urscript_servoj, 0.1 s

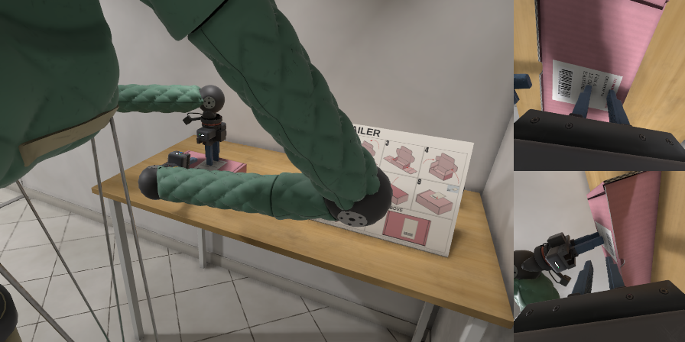R joints 31 32 -95 114 -51 -78 12, 542 22 113, 96 17 -21, -22 5 -97, 24. L joints 41 27 -70 100 47 -91 -26, 656 20 89, 0 0 -100, 100 -1 0, 29. Torso joints 910. Base. Camera -229 -554 562, 82 38 -44, 43 -90 3
servoj([0.5430, 0.5639, -1.6551, 1.9944, -0.8937, -1.3677, 0.2102]) # right
rq_move(198) # right
servoj([0.7240, 0.4776, -1.2240, 1.7506, 0.8229, -1.5870, -0.4512]) # left
rq_move(187) # left
set_torso([0.910])
set_base([0.000, 0.000, 0.0000])

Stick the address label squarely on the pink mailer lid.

servoj([0.5334, 0.6453, -1.6645, 2.0852, -0.9063, -1.3778, 0.2068]) # right
rq_move(189) # right
servoj([0.7145, 0.4863, -1.2266, 1.7801, 0.8198, -1.5966, -0.4339]) # left
set_base([0.000, 0.000, 0.0001])
